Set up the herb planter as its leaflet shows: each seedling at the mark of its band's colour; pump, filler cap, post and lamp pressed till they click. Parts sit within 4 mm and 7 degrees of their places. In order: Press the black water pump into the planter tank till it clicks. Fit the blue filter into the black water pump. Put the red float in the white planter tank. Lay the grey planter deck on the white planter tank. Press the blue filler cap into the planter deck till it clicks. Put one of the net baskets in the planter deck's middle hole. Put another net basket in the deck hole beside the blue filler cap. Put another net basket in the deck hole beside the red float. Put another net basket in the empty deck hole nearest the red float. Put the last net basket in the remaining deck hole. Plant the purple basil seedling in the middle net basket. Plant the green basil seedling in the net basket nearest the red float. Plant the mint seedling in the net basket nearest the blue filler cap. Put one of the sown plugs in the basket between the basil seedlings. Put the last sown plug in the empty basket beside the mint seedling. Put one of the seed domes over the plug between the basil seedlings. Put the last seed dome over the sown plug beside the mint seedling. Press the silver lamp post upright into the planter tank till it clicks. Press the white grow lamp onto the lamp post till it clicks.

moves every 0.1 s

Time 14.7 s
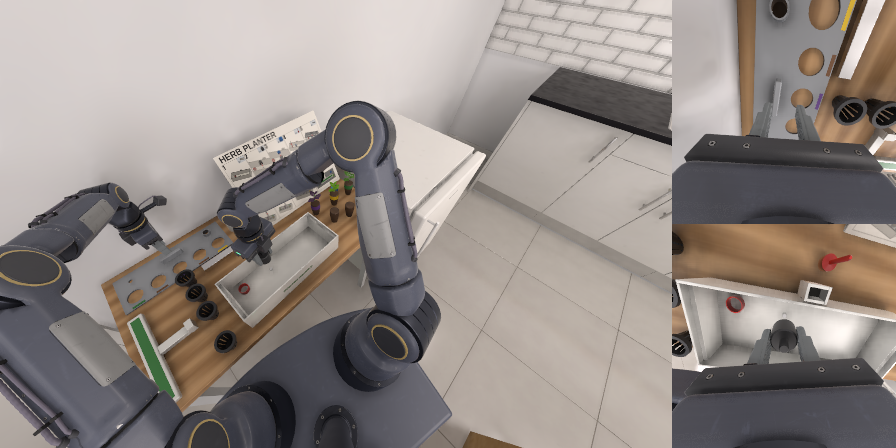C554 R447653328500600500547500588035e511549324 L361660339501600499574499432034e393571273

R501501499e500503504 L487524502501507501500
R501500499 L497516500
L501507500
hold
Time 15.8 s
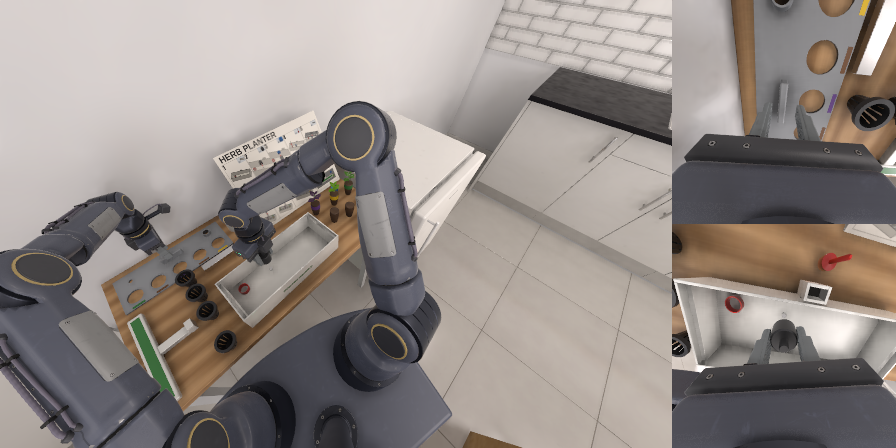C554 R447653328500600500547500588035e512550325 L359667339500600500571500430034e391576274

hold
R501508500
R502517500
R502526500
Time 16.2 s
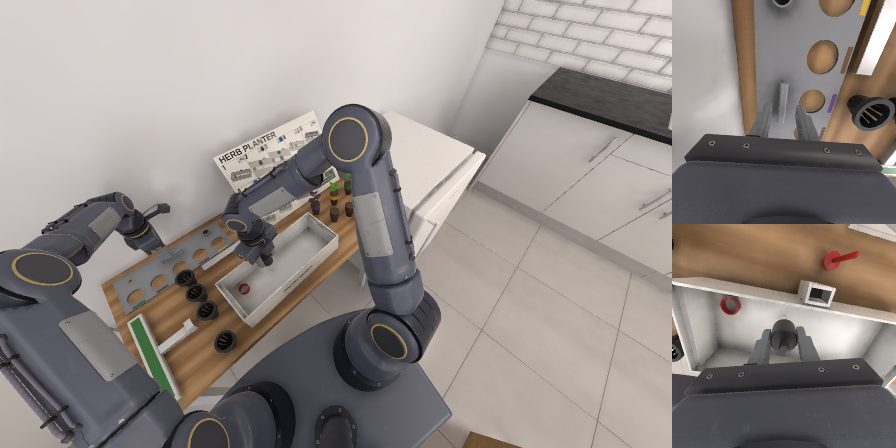C554 R447657328500600500547500589035e510551326 L359667339500600500571500430034e391576274

R501531500
R501524500
R501515499
L501498499
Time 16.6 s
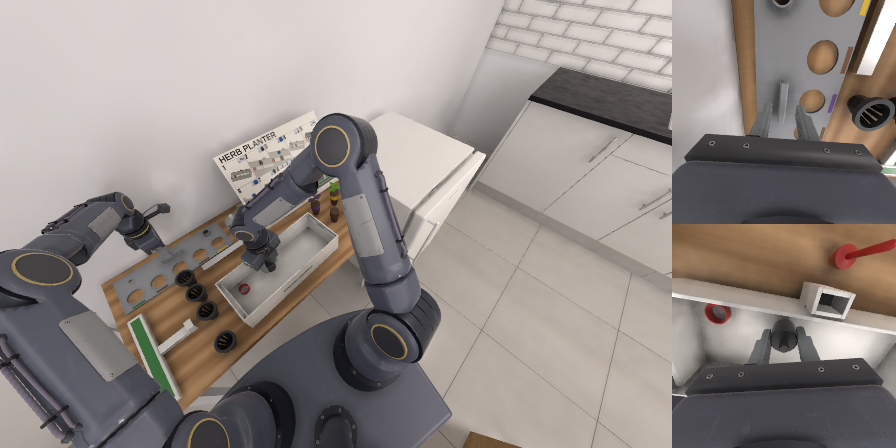C554 R447668328500600500547500588035e505556328 L359667339500600500571500430034e391576274

R501501499
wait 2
R501500499
R501502499
R501504500
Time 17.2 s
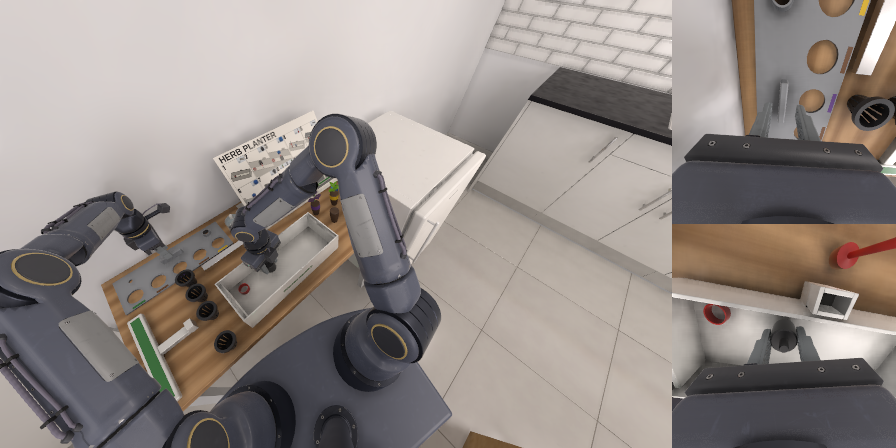C554 R447669328500600500547500588035e504556329 L359666339500600500571500430034e391576274

R501505500
R501505499
R501505499
R502506500
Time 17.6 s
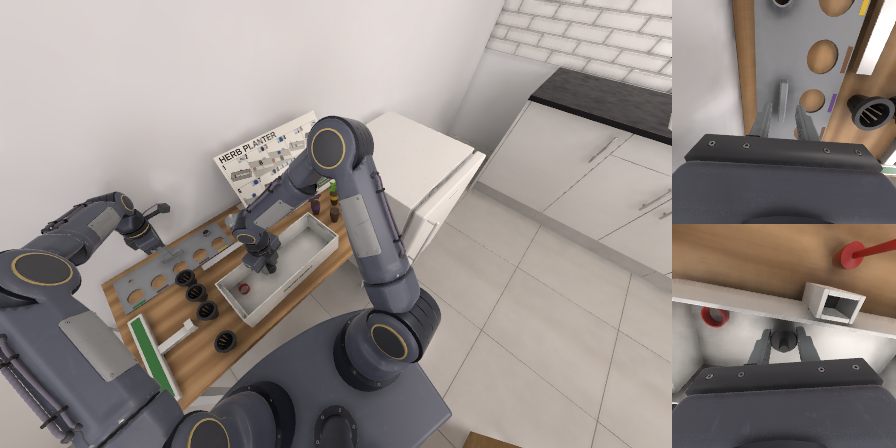C554 R447671328499600500547500589035e503557329 L359666339500600500571500430034e391576274

R502506500
R502505500
R502506500
R503507500
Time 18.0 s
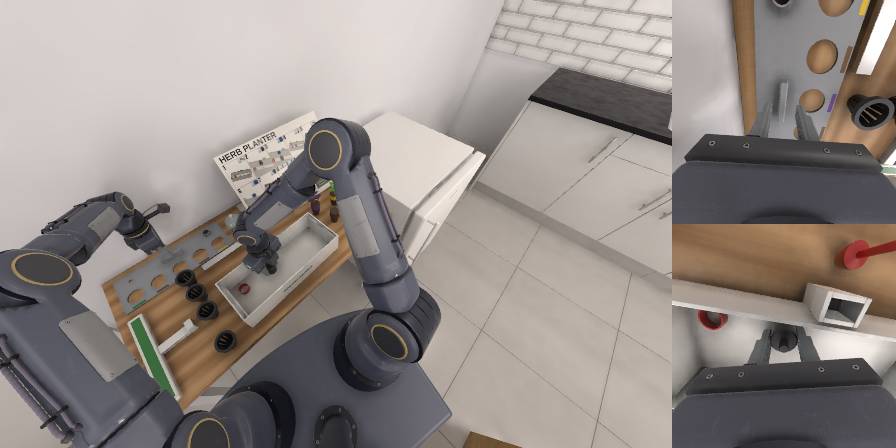C554 R447672328499600500547500589035e502558330 L359666339500600500571500430034e391576275

hold
hold
R502503500
R501501500500500500514 L501499500
R501500500501500500511
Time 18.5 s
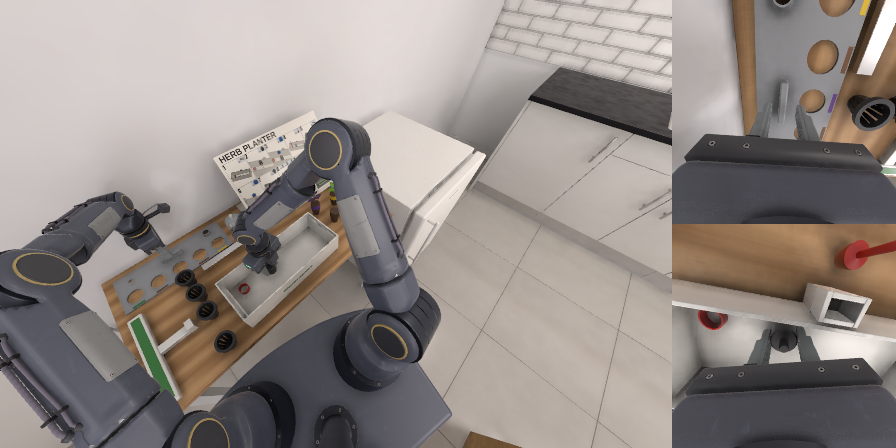C554 R447672328499600500547500589035e502558329 L359666339500600500571500430034e391576275

hold
hold
hold
hold
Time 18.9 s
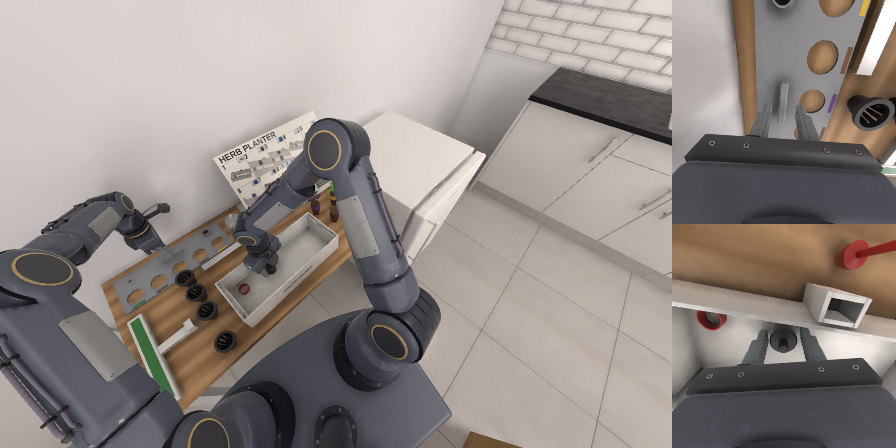C554 R447672328499600501547500589046e502558329 L359666339500600500571500430034e391576274

R501497499
R501488499
R501477500
R502464503499501500500
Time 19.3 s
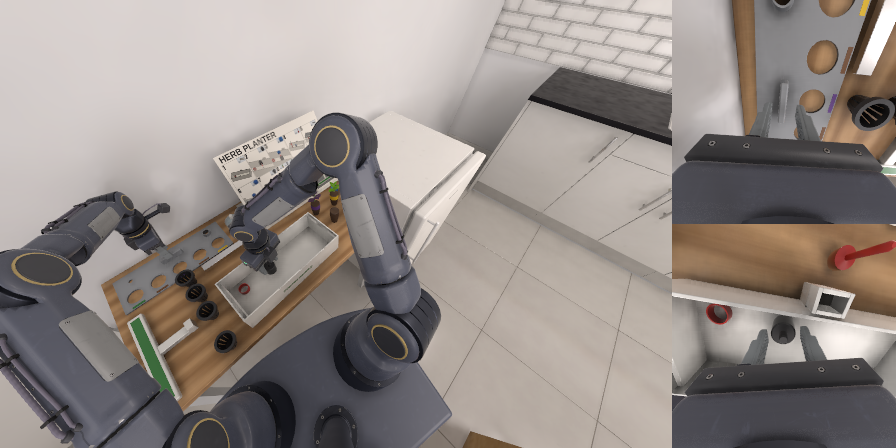C554 R447665328499600501547500588046e505555328 L359666339500600500571500430034e391576274

R502456509e524487497
R505462525500502499500e522494502
R508476540499503499500
R509488550499504499500
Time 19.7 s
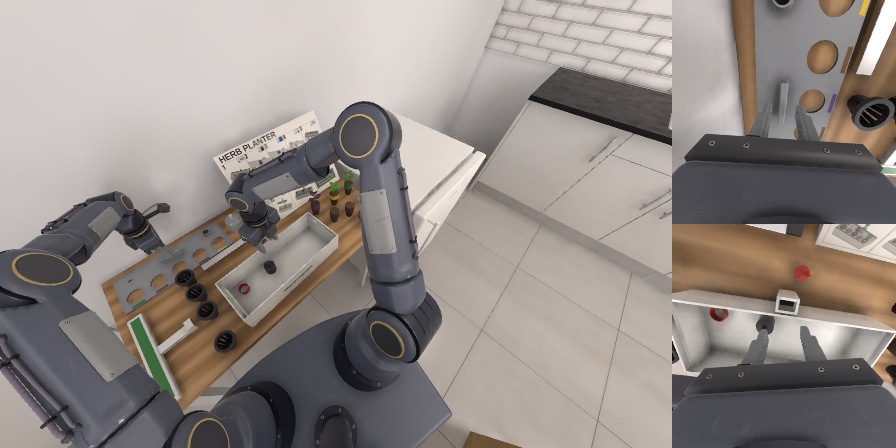C554 R449651342500600499550501587046e514551328 L359666339500600500571500430034e391576274

R511496553499504499508
R512502552500503498500
R512503551500503499500
R513503551500503499500
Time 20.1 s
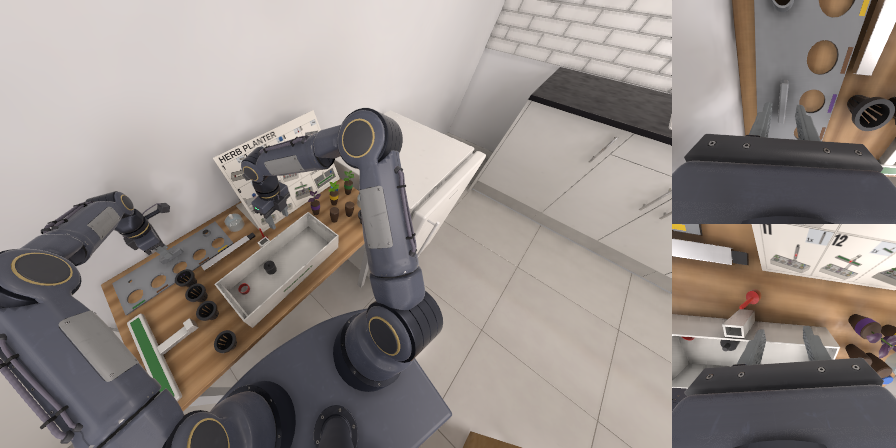C554 R454652365502600498554500584054e516557335 L359666339500600500571500430034e391576274

R515504551500503499500
R517504550500504499500
R519503549500504499500
R522503549500503499500
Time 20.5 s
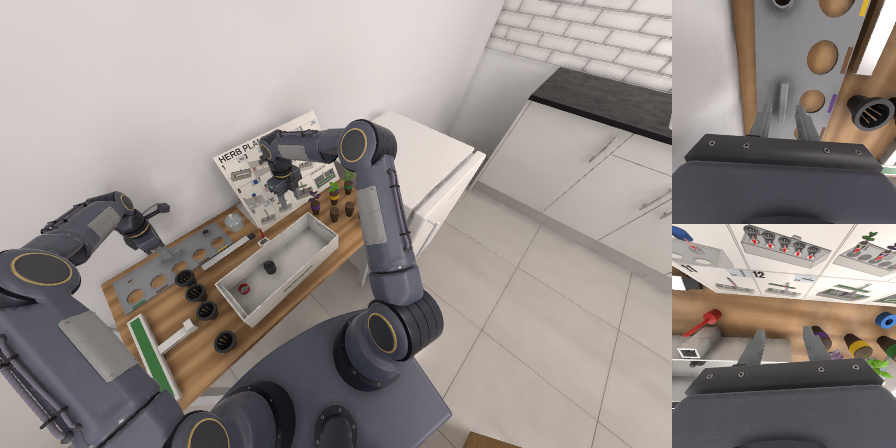C554 R461653387504600497559500581054e517566341 L359666339500600500571500430034e391576274

R525503547500503499500
R529503543500503499500
R533504542500503499500
R536505537500503499500
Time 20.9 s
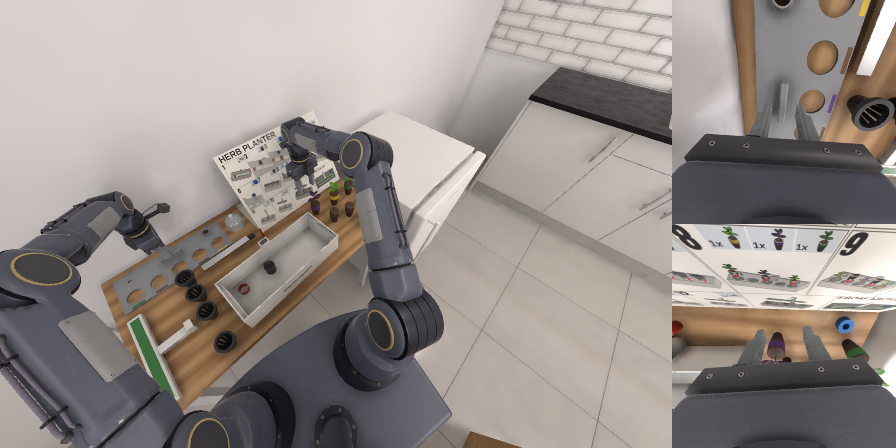C554 R474655407505600496562500578054e518576347 L359666339500600500571500430034e391576274

R541507535500504499500
R543509530500504499500
R544511527500503499500
R539515521500503499500
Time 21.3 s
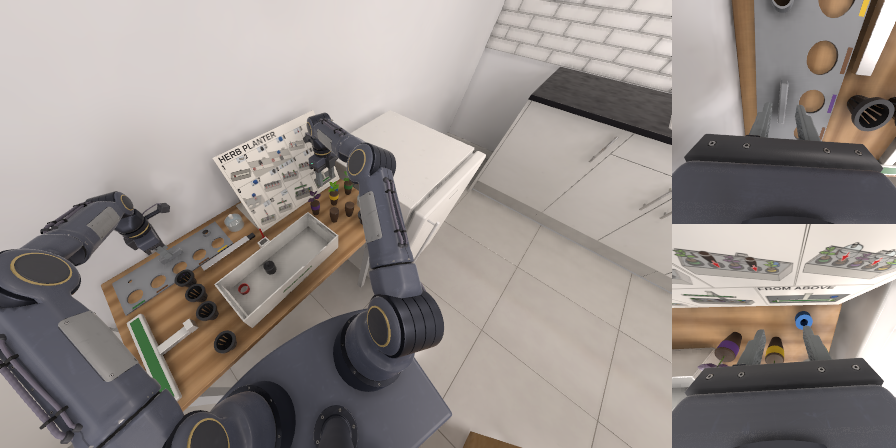C554 R493660420506600495566500575054e522586352 L359666339500600500571500430034e391576274

R533519516500503499500
R520519508
R506515501500500499500
R500509499
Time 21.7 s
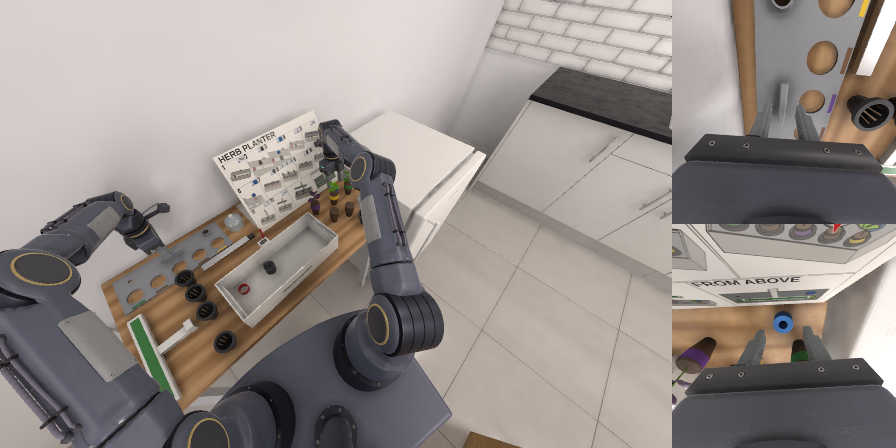C554 R500668423507600494568500574054e524593355 L359666339500600500571500430034e391576274

R499504499
R500501499
hold
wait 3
R500499498
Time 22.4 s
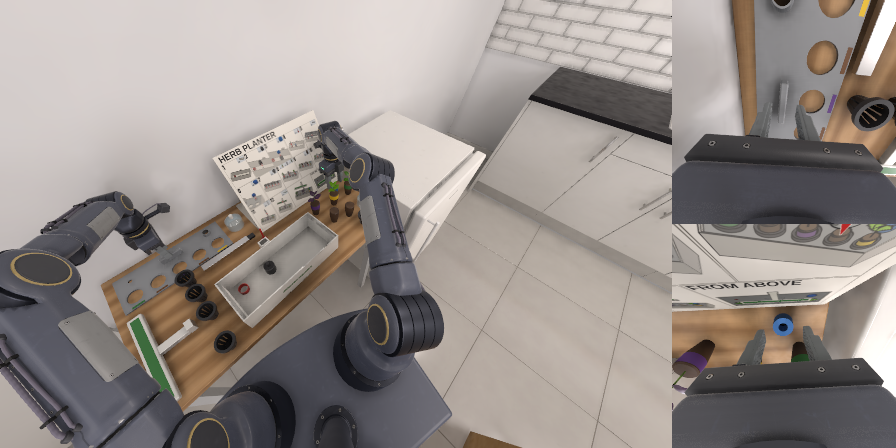C554 R500669423507600494568500574054e523595355 L359666339500600500571500430034e391576274

R500499497
hold
hold
hold
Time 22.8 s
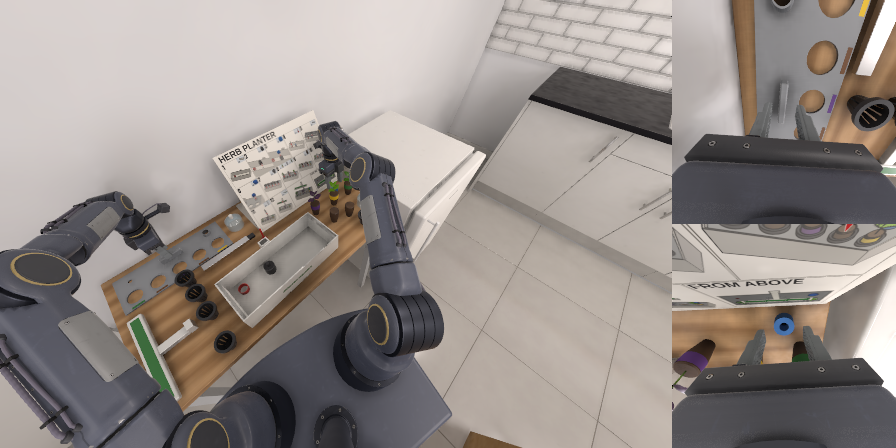C554 R500669423507600494568500574054e524594355 L359666339500600500571500430034e391576274

R500506499
R499513498
R500514498
R500511498500500500472
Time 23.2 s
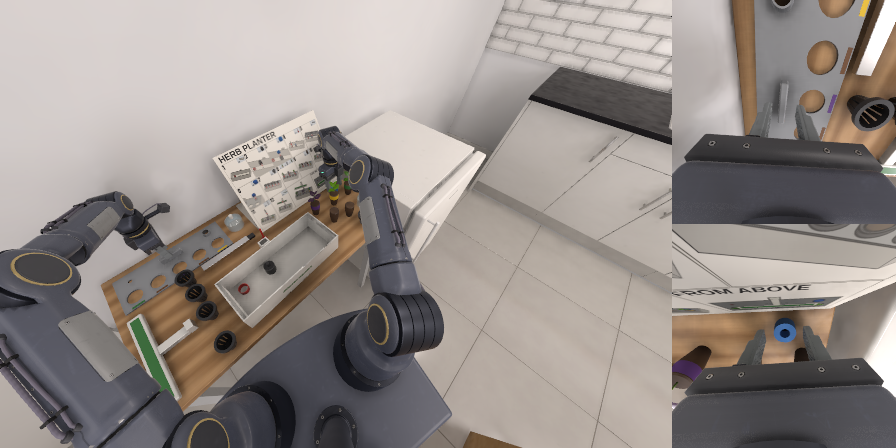C554 R500674423507600494568500574054e523596355 L359666339500600500571500430034e391576274

R500506499
R500502499
hold
hold
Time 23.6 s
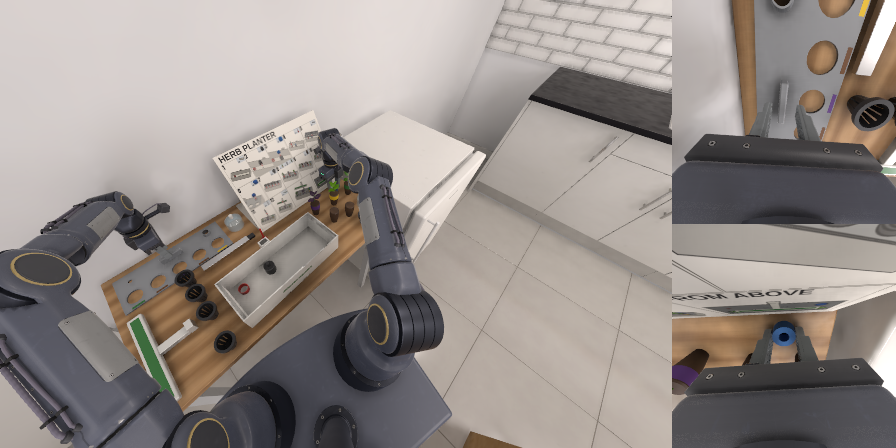C554 R499675423507600494568500574031e523598355 L359666339500600500571500430034e391576274

hold
hold
R500499499500500500494
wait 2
R501499498
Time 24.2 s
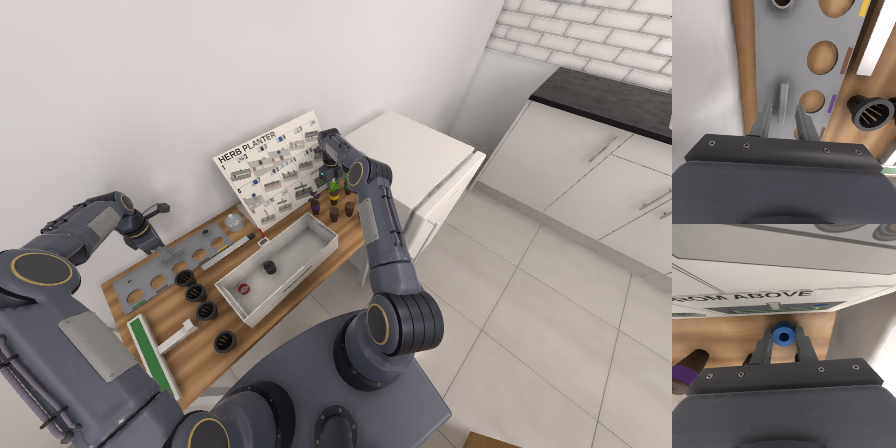C554 R499675423507600494568500574031e523598355 L359666339500600500571500430034e391576274

hold
hold
R500489498
R497479497
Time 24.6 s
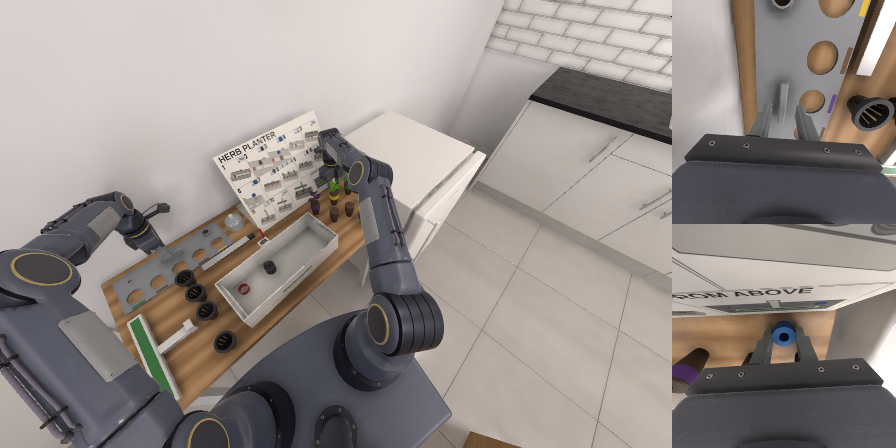C554 R499674423507600494568500574031e523597355 L359666339500600500571500430034e391576274

R486472491e498486497
R475471483
R466474477
R461480473
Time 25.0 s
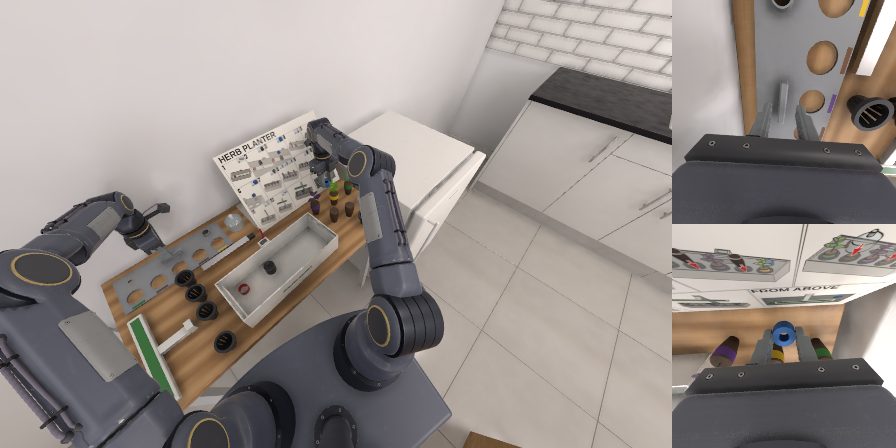C554 R489662417507600494568499574031e521587352 L359666339500600500571500430034e391576274

R461484471
R461486468
R463488466
R464488464
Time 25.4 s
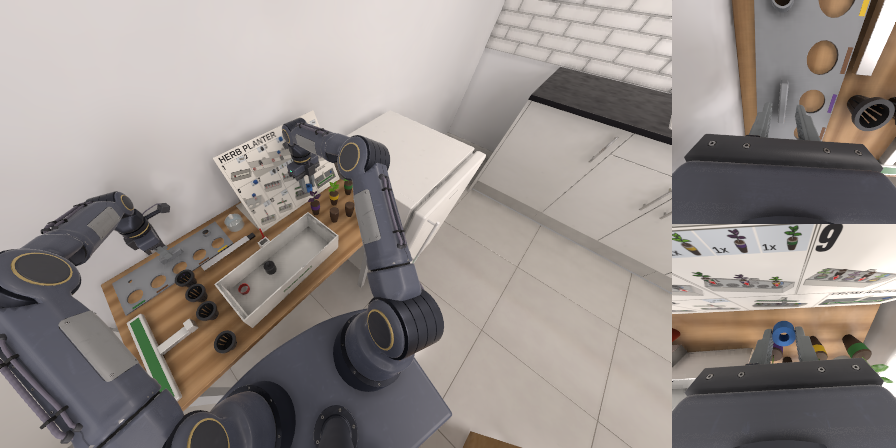C554 R472656404507600494568499574031e516578348 L359666339500600500571500430034e391576274

R467488461
R471488459
R475489457
R478489454
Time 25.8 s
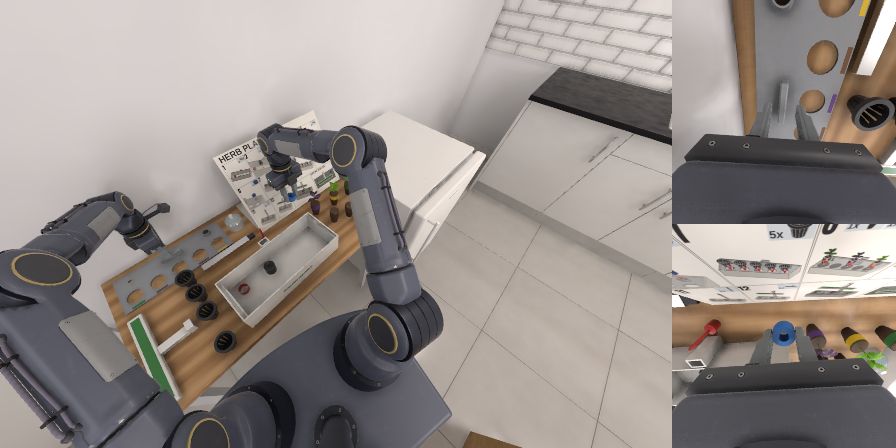C554 R459651386507600494568499574031e512568342 L359666339500600500571500430034e391576274

R482491452e499482487
R484492451e500484488
R487494451
R490496450
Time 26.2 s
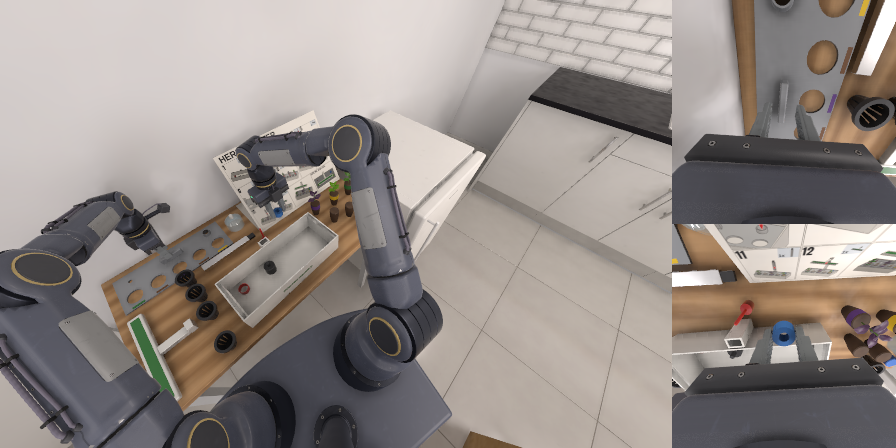C554 R451648365507600494568499574031e512560335 L359666339500600500571500430034e391576274

R492499448
R493501449
R495503449
R496507450
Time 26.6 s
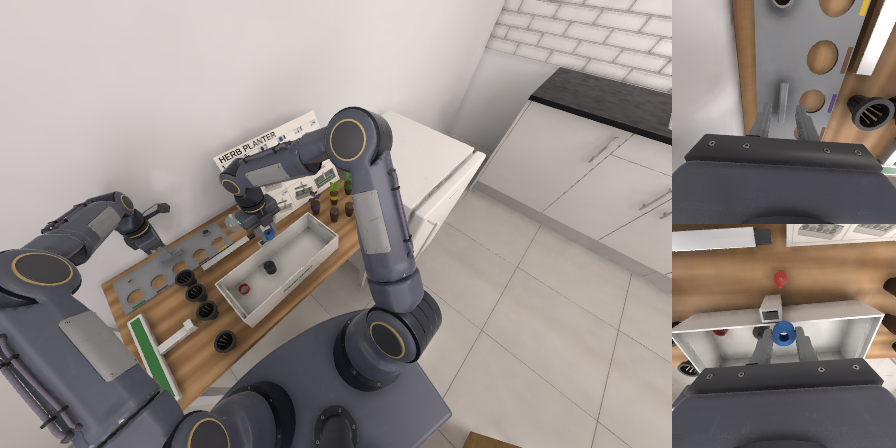C554 R448649342507600494568499574031e511553329 L359666339500600500571500430034e391576274

R497513457
R499518465
R500517481
R500515493
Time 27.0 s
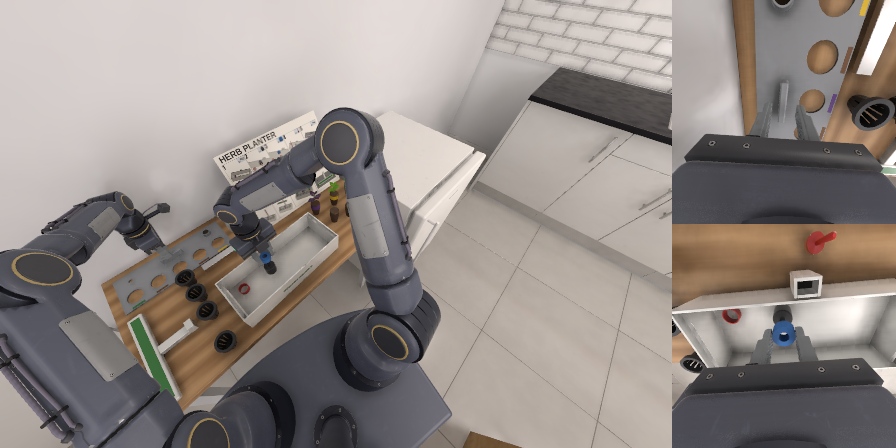C554 R447656328507600494568499574031e507552326 L359666339500600500571500430034e391576274

R501510499
R502505500
R501501500
hold
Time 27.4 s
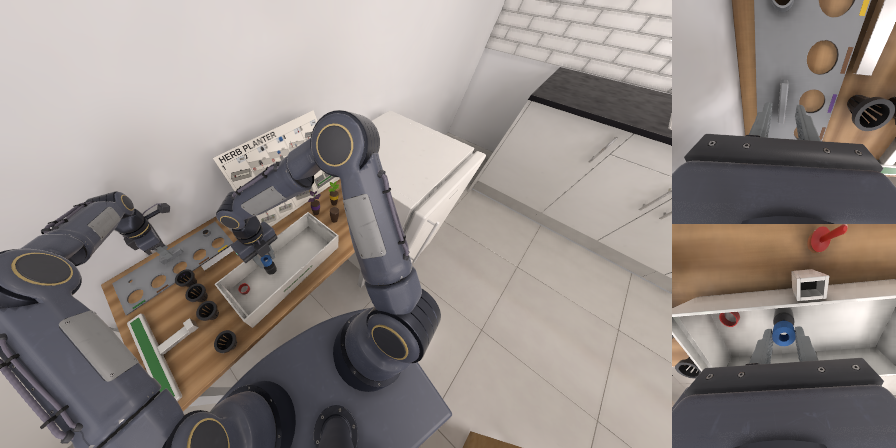C554 R447659328507600494568500574031e505553326 L359666339500600500571500430034e391576274

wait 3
R501500500
R502500501
hold
R501499500
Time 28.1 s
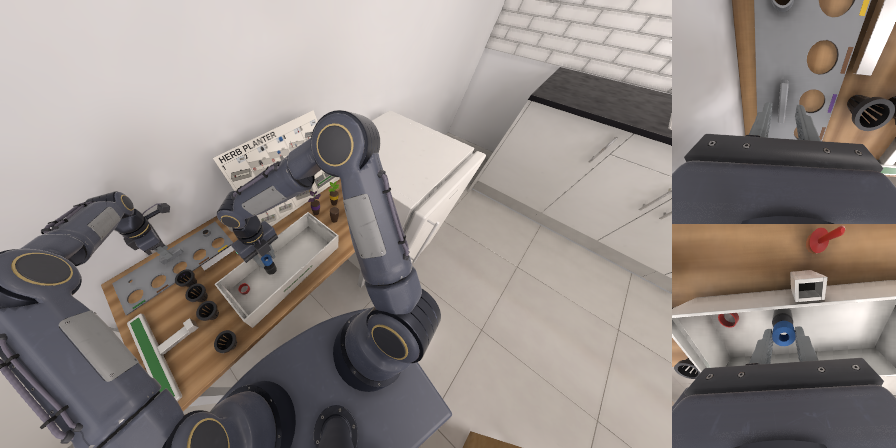C554 R447659328507600494568500574031e506554327 L359666339500600500571500430034e391576274

hold
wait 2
R501501499
R500503499
R500505499
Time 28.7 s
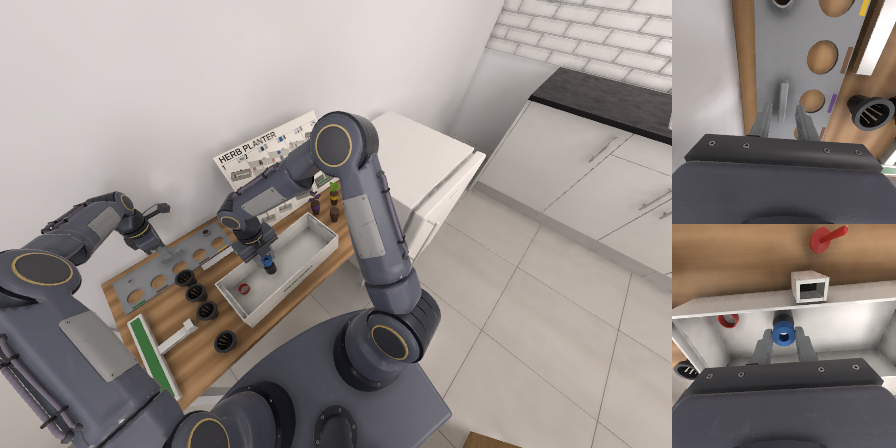C554 R447660328507600494568500574031e505554327 L359666339500600500571500430034e391576274

R501505499
R501505499
R501505499
R501505500
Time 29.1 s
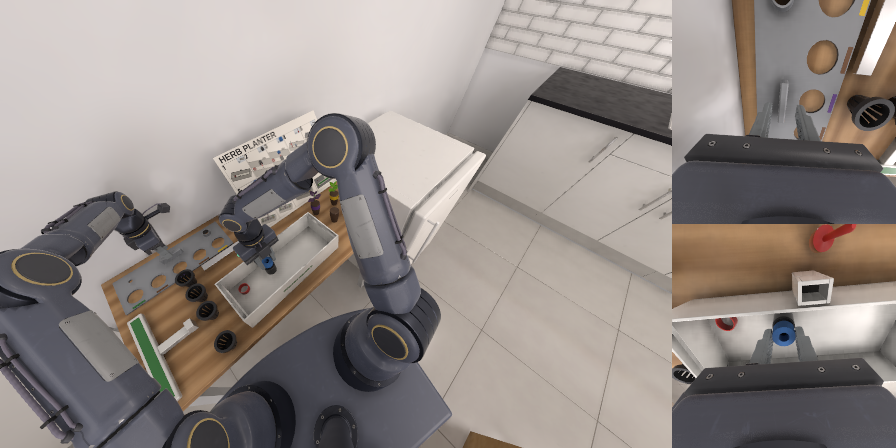C554 R447662328507600494568500574031e504555327 L359666339500600500571500430034e391576274

R501505500
R501505500
R500504500
hold
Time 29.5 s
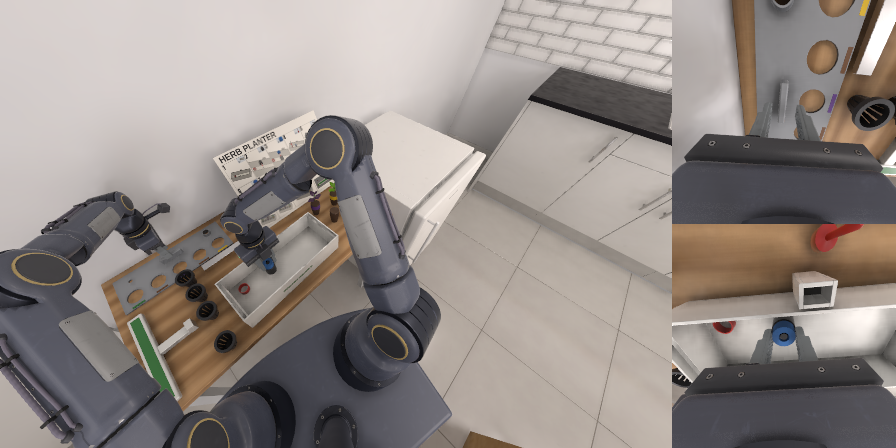C554 R447665328508600494568500574031e503556328 L359666339500600500571500430034e391576274

R501500500
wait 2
R501499500500500501515
R501499500500500501511
hold
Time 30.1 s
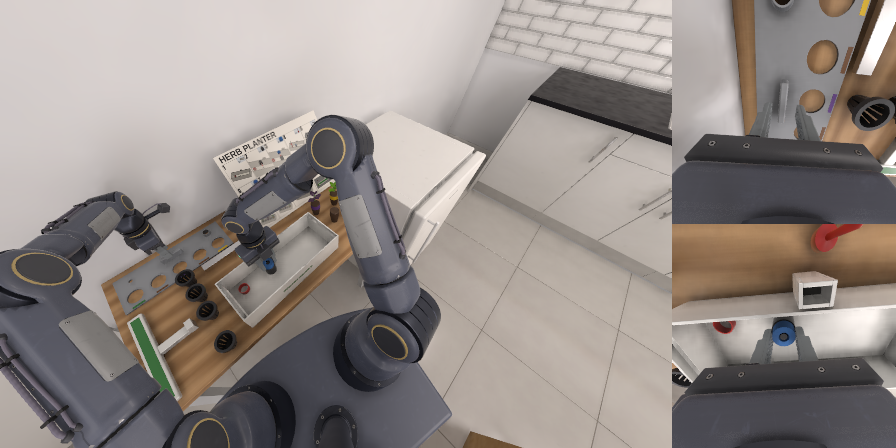C554 R447665328507600493568500574033e503556328 L359666339500600500571500430034e391576274

hold
R500498499
R500490499
R499481502e507496500
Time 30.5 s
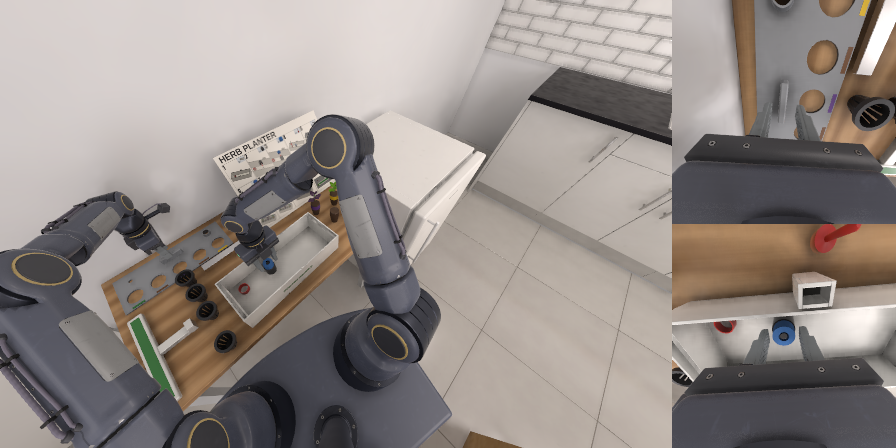C554 R447663328507600494568500574042e504555327 L359666339500600500571500430034e391576274

R497473511501500500500e510495500
R494469521502501501486
R490471530502501502500
R488477536502500503500
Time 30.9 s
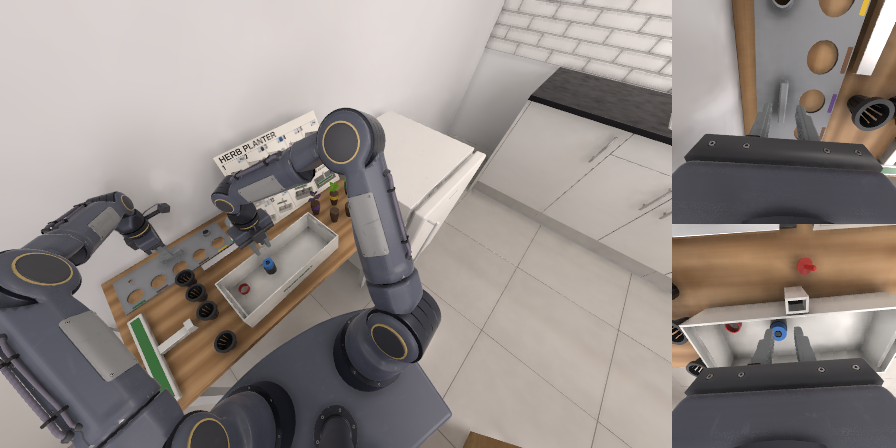C554 R444651337505600496568500573028e508553327 L359666339500600500571500430034e391576274

R487481540503500503500
R488485538503500503500
R491496531502500502500
R494507521502500502500
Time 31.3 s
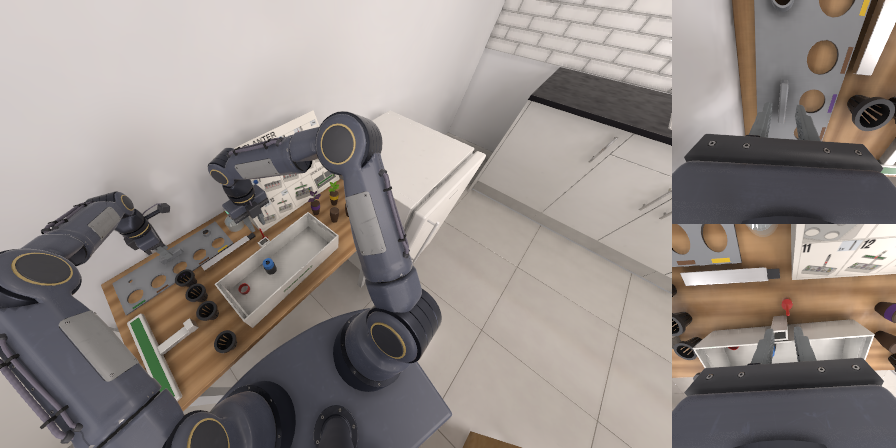C554 R438645353501600499568500573028e507557330 L359666339500600500571500430034e391576274

R497512510
R500511502
R501508499
R501504499
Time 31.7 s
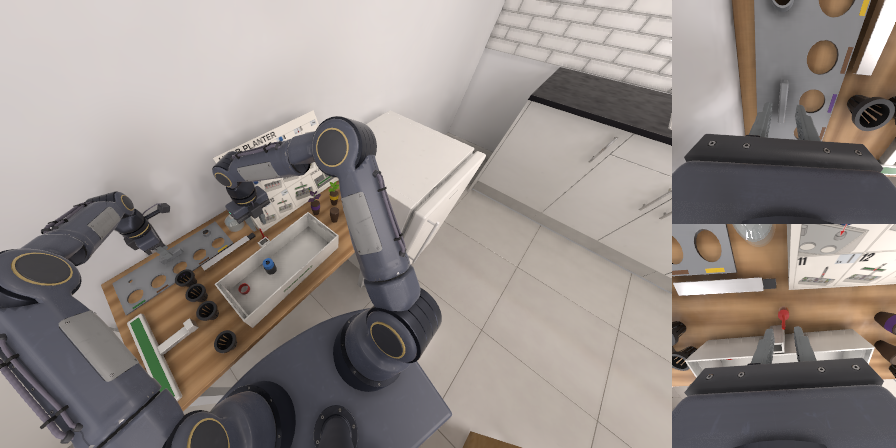C554 R437650356500600500568500573028e505559332 L359666339500600500571500430034e391576274

hold
R501500499
hold
hold
R501500500
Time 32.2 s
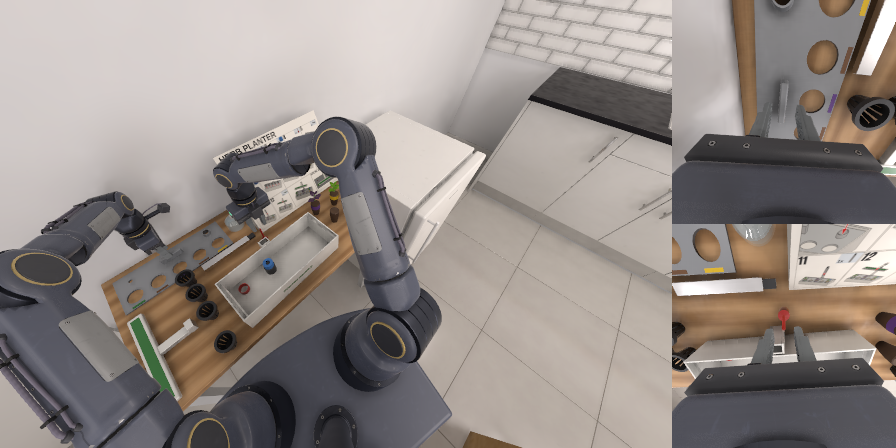C554 R437651355500600500568500573028e505559332 L359666339500600500571500430034e391576274

R500505500
R500512500
R501518499
R501521499
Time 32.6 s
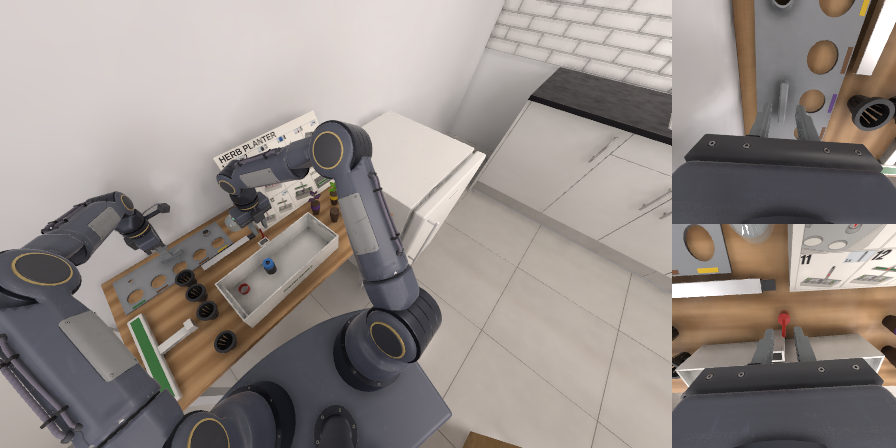C554 R437657356500600500568500573028e504561333 L359666339500600500571500430034e391576274

R501516499
R501509499500500500472
R501505499
hold
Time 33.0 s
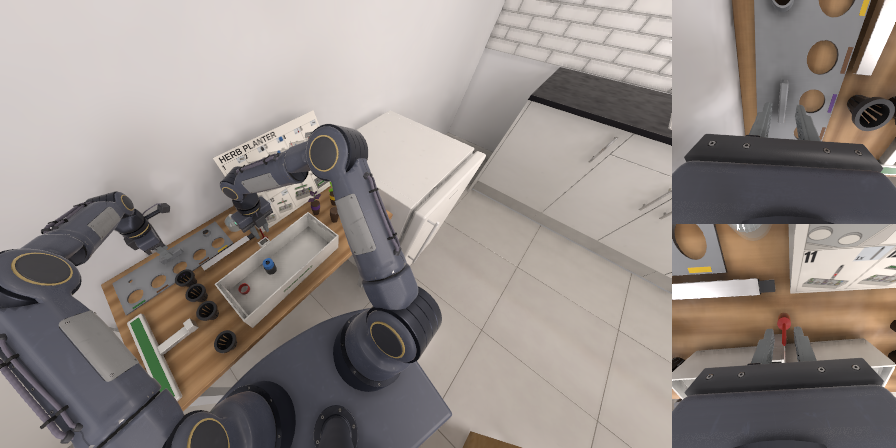C554 R437661355500600500568500573026e502563334 L359666339500600500571500430034e391576274

R501500500
hold
hold
hold
hold
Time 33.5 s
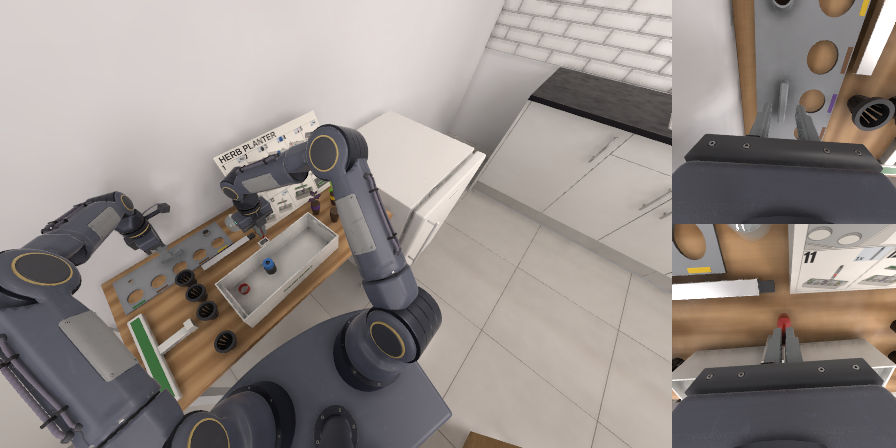C554 R437661356500600500568500573005e502563334 L359666339500600500571500430034e391576274

R501489499
R501476499
R500461497e509488494
R498453492e510485491
